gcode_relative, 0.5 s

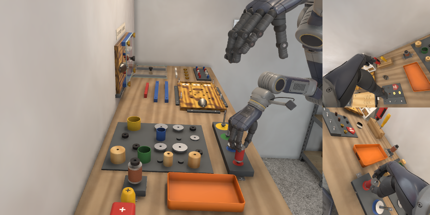R 348 -120 89, 0 0 -100, 95 30 0, 22, tips 15 28 124, 24 64 125, 7 66 125, -10 41 58, -21 41 53. L 506 106 461, 0 0 -100, -100 0 0, 96, tips 15 12 123, 21 -106 124, 4 -106 125, -13 -107 122, -28 -104 102. Base. Camera 821 569 574, -24 -88 -41, -97 24 4

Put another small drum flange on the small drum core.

T1 G91 G1 X0.1 Y-0.6 Z8.2 A0.0 B0.0 C-0.2 S26.8
T1 M100 (thumb) -0.1 -9.3 1.5
T1 M100 (index) 0.0 5.3 0.2
T1 M100 (middle) 0.1 6.5 1.6
